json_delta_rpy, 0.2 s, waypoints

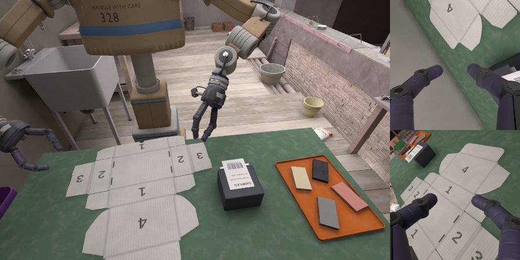R 552 -207 207, 33 79 -51, 66 -58 -48, 45, tips 0 -32 146, 0 30 147. L 529 224 213, 62 -41 -67, -45 51 -73, 32, tips 0 24 146, 0 -24 147. Base. Camera 958 189 615, -75 3 -66, 9 99 -5

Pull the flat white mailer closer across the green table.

{"right": {"position": {"x": 0.3, "y": 0.3, "z": -41.5}, "rotation": {"roll": -0.1, "pitch": -0.4, "yaw": 0.0}, "grip": 0.35, "thumb": {"thumb_x": 0.0, "thumb_y": -0.5, "thumb_z": 0.1}, "index": {"index_x": 0.0, "index_y": 0.4, "index_z": 0.1}}, "left": {"position": {"x": -0.3, "y": 0.5, "z": -41.7}, "rotation": {"roll": 0.4, "pitch": -0.3, "yaw": -0.1}, "index": {"index_x": 0.0, "index_y": -0.2, "index_z": 0.2}}, "base": {"forward": 0.3, "left": -0.5, "turn_left": 0.0}}
